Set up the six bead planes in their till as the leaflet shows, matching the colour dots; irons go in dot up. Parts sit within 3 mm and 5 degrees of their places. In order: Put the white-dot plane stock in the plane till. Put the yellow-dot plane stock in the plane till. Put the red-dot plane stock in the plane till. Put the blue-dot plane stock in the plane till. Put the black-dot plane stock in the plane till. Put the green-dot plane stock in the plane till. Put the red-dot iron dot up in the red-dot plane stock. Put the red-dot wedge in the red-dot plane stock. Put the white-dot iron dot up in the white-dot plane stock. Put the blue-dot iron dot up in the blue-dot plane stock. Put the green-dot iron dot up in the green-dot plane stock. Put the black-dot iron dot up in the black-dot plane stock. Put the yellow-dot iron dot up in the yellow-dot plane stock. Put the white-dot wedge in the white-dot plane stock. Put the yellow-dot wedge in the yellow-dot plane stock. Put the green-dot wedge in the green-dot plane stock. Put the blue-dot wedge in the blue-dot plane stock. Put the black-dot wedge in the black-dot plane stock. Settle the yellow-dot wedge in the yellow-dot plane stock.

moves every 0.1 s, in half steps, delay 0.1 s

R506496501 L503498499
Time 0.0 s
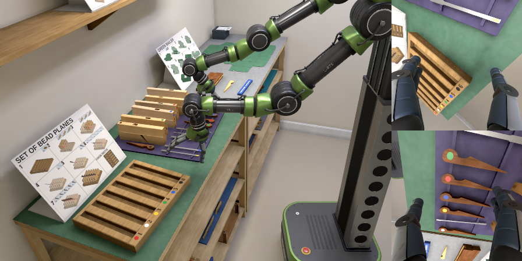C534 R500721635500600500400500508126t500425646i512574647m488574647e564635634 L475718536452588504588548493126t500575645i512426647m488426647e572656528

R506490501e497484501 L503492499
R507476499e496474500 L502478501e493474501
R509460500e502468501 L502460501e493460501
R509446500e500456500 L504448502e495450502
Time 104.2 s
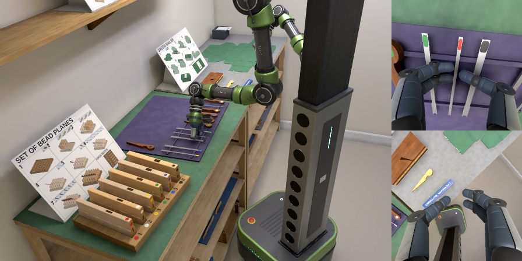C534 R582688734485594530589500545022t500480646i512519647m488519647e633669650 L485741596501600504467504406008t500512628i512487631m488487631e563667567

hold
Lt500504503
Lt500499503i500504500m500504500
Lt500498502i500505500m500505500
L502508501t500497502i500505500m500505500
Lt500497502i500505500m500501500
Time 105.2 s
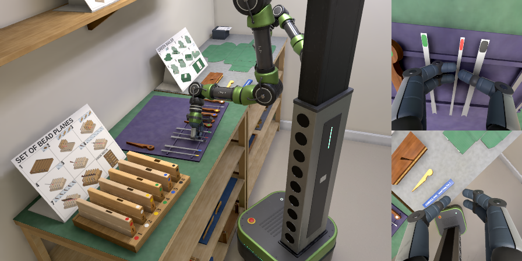C534 R582688734485594530589500545022t500480646i512519647m488519647e633669650 L485741596501600504467504406002t500510627i512492630m488491630e563667567

L502504501
L503496499
L503486499
L501468498
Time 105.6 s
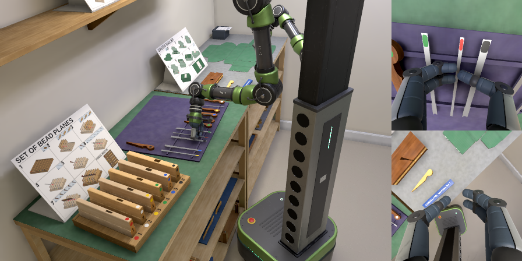C534 R582688734485594530589500545022t500480646i512519647m488519647e633669650 L485741596501600504467504406000t500510627i512492630m488492630e563667566

L501450498
L501422498
L503400499
L503388499
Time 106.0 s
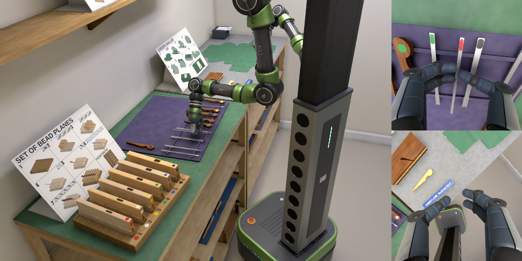C534 R582688734485594530589500545022t500480646i512519647m488519647e633669650 L485733596501600504467504406000t500510627i512492630m488492630e564667566

L503398499
L501430498
hold
hold
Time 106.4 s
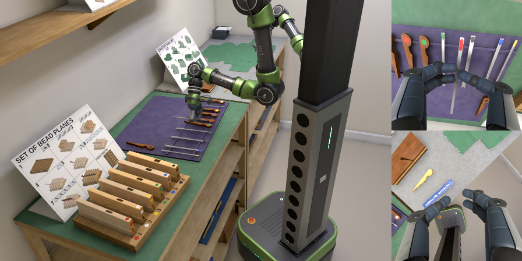C534 R582688734485594530589500545022t500480646i512519647m488519647e633669650 L486715596501600504467504406000t500509627i512492630m488492630e564667566

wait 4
L501500498
hold
hold
L501500498 B499502500
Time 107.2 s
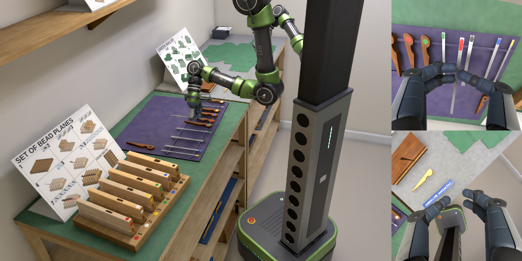C534 R582688734485594530589500545022t500480646i512519647m488519647e633669650 L485715596501600504467504406000t500509627i512492630m488492630e564667566

B494510500
B488522500
B482534499
B477543499
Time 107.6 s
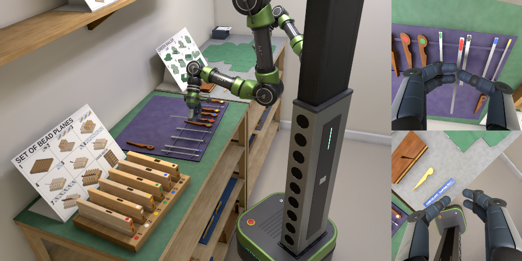C534 R580689729484594530589501545022t500480646i512519647m488519647e629669641 L483714591501600503467503406000t500509627i512492630m488492630e560667557

B472550499
B470554500
B469556500
B470555499
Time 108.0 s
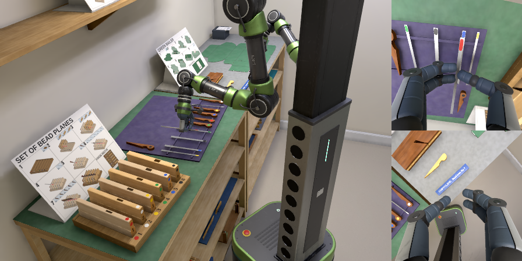C534 R571688708485594531589500545022t500480646i512519647m488519647e622669624 L474715570501600504467504406000t500509627i512492630m488492630e553667540

B472552499
B475546499
B479538500
B485527500
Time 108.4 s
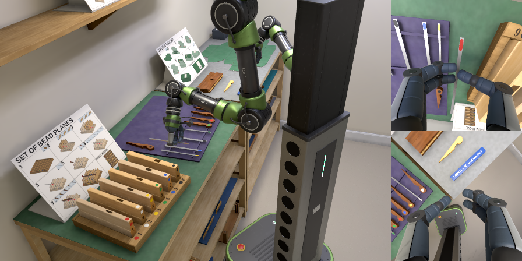C534 R561688685485594531589500545022t500480646i512519647m488519647e611669601 L463715547501600504467504406000t500509627i512492630m488492630e542667517

L505498504 B491516500
hold
hold
hold
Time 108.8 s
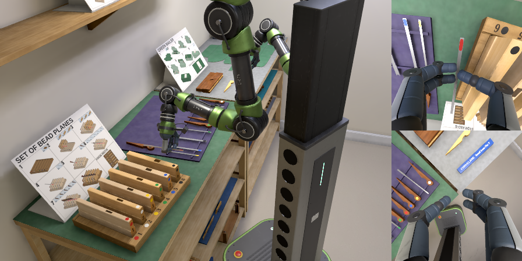C534 R557688676485594531589500545022t500480646i512519647m488519647e608669593 L459715539501600504467504406000t500509627i512492630m488492630e538667509

hold
hold
hold
hold
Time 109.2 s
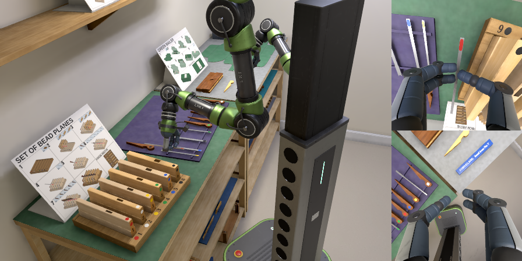C534 R557689678485594530589500545022t500480646i512519647m488519647e608669593 L460715540501600504467504406000t500509627i512492630m488492630e538667509

hold
hold
hold
hold
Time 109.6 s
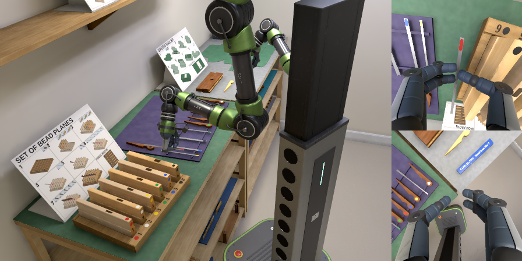C534 R557688677485594531589500545022t500480646i512519647m488519647e608669593 L460715540501600504467504406000t500509627i512492630m488492630e538667509

hold
R475510478497492497500 L500478496497516492500
R445524461494482493500 L500456496493534486500
R416540443493472490500 L499432493491552481500
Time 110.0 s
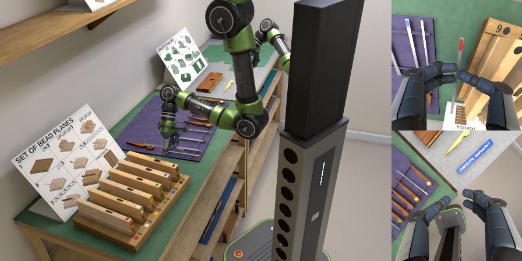C534 R555689676485594529588499547022t500480646i512519647m488519647e607669593 L460713540504600503462504408000t500509627i512492630m488492630e537667510

R402546435492468488500 L499418487490562478500
R395550430490464487500 L499406471486568476500
R394548427490464487500 L498400455482568477500
R394548427490464487500 L492406433478560480500
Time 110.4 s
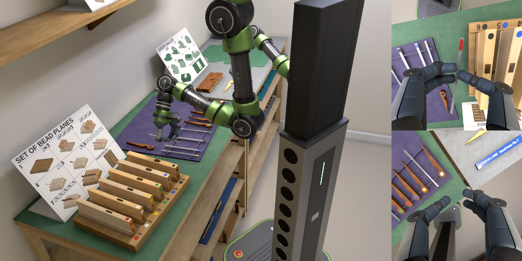C534 R540697666487597523579496561022t500480646i512519647m488519647e605668594 L460700538515599494435505424000t500509627i512492630m488492630e535668512

R394548427490464489500 L486416413478548481500i500504499m500506497
R394548427490464489500 L477436394476532485500
R394550427490464489500 L470456384475516487500
R394550427490464487500 L464478377476498490500
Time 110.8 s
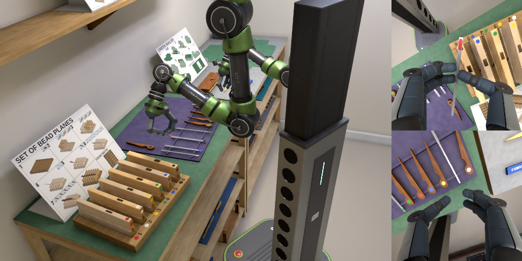C534 R518707652492599514561494579022t500480646i512519647m488519647e594666600 L456684521522594474414505449000t500509627i512492631m488492630e531669516

R395550430490464487500 L459492375477484488500
R397550431490466489500 L456500371479470488500
R402552435490468489500 L453502372480462487500t500494498i500505497
R427558448492476492500 L453502372480456485500
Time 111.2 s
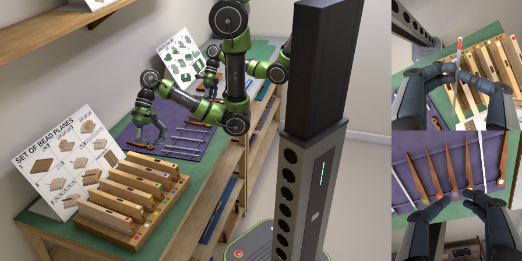C534 R500717639498600507542495591022t500480646i512519647m488519647e578661605 L449682498532588465421505439000t500509627i512492631m488492630e521669519

R454560466495484496500 L453502372479452482500
R481544483 L451502373482454481500
R496522494 L451502373483456479500
L450502375486464478500
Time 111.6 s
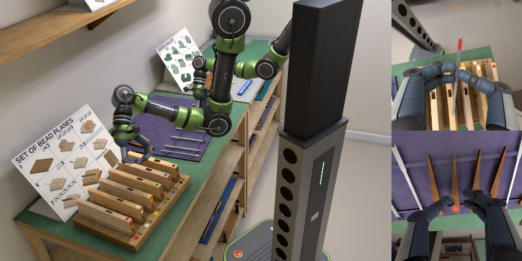C534 R491726633502600504533496594022t500480646i512519647m488519647e571658607 L440683476552579468442505419000t500509628i512492631m488492630e500666516

L451504378486472478500
L451510387489482480500
L456518402492490483500
L467532431494496489500
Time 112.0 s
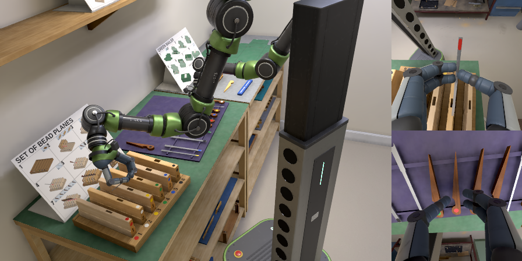C534 R491726633501600504533496594022t500480646i512519647m488519647e572658607 L432684455567569473457506410000t500509628i512492631m488492630e482659508

L480542461
L492534483
hold
L503504499
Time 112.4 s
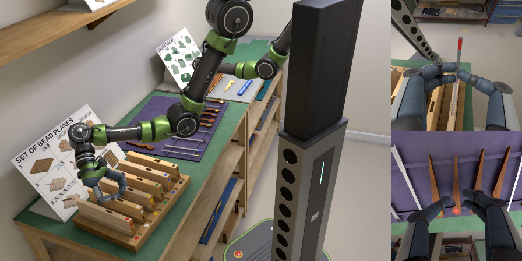C534 R491726633501600504533496594022t500480646i512519647m488519647e572658607 L428690448570565472458506409000t500509628i512492631m488492630e478657505

hold
hold
hold
hold
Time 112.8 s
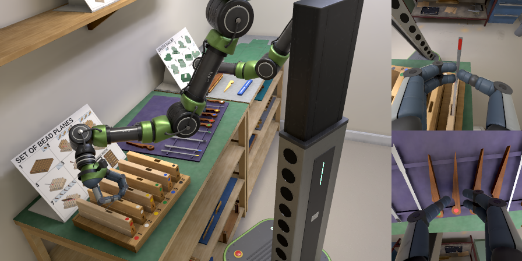C534 R491726633501600504533496594022t500480646i512519647m488519647e572658607 L428690448570566472458506409000t500509628i512492631m488492630e479657505

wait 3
L504496500
hold
L504496500
hold
hold
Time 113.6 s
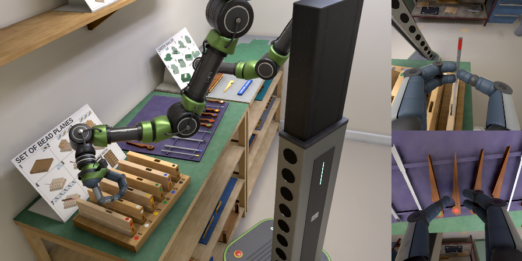C534 R491726633501600504533496594022t500480646i512519647m488519647e572658607 L428690448570566472458506409000t500509628i512492631m488492630e479657506

R502512501 L508506497498500495500
R502524501498500499500 L512512497497500492500
R502532501 L515514496
R500530500 L513510495
R503528499 L512506497
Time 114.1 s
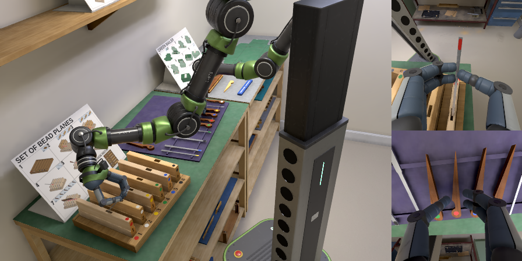C534 R491731634501600503533497594022t500480646i512519647m488519647e570657608 L429692447572563471458506409000t500509628i512492631m488492630e479658506

R503522499 L512502499
R504520500 L510500502
R502516501 L508500501
R502510501 L505502502
